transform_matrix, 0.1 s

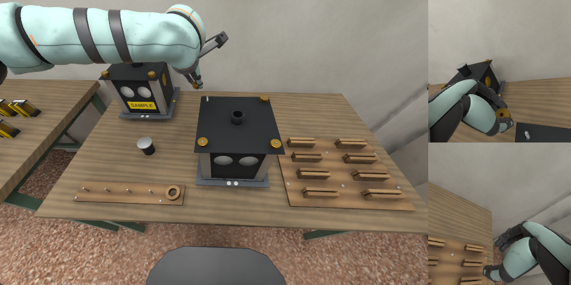R 443 -418 1122, 0 0 -100, 82 -57 0, 36, tips 12 15 104, 17 64 105, 4 64 105. L 598 68 1039, 23 -29 -93, -79 -61 0, 15, tips 13 -24 104, 17 -50 105, 3 -53 104. Base. Head 2 42. Camera 176 1 1300, 60 3 -80, 3 -100 -1
right matrix: 0.572 0.820 0.000 0.443 0.820 -0.572 0.000 -0.418 0.000 0.000 -1.000 1.122; gripper: 0.036; thumb: 0.012 0.015 0.104; index: 0.017 0.064 0.105; middle: 0.004 0.064 0.105
left matrix: 0.563 -0.795 0.227 0.598 -0.739 -0.607 -0.293 0.068 0.370 -0.003 -0.929 1.039; gripper: 0.015; thumb: 0.013 -0.024 0.104; index: 0.017 -0.050 0.105; middle: 0.003 -0.053 0.104
base: 0.000 0.000 0.000
head: 0.033 0.730

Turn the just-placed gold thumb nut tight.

right matrix: 0.572 0.821 0.001 0.442 0.821 -0.572 -0.001 -0.418 0.000 0.001 -1.000 1.122
left matrix: 0.531 -0.820 0.213 0.592 -0.760 -0.572 -0.309 0.039 0.376 0.002 -0.927 1.028; gripper: 0.000; thumb: 0.015 -0.041 0.099; index: 0.017 -0.041 0.101; middle: 0.004 -0.048 0.102
head: 0.035 0.729
